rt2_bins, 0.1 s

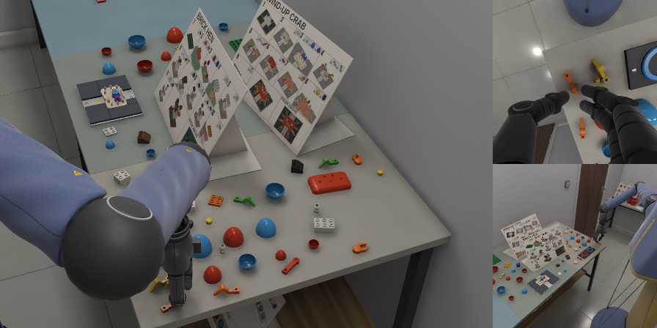R 400 -557 845, 0 0 -100, 70 71 0, 18, tips 0 -21 176, 15 20 178, -15 20 178. Base. Camera -178 -1279 1999, 55 51 -66, 69 -73 1

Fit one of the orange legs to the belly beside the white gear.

0 129 128 124 128 128 128 224 128 128 128 128 128 128 128 128 128 128 128 128
